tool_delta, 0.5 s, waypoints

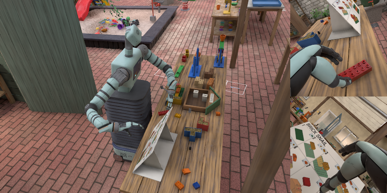R -126 944 922, 61 79 5, 79 -61 6, 81, tips 13 -10 103, 18 89 104, 3 90 105. L 98 1139 1378, -39 92 -9, -23 0 97, 43, tips 13 -11 104, 21 -66 105, 6 -67 105. Base. Camera 1946, -4 59 80, 100 7 0

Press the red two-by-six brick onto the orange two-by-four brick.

R500500500t500500500i500500500 L502496550500500500496t500497500i499502500m499502500 B500500500
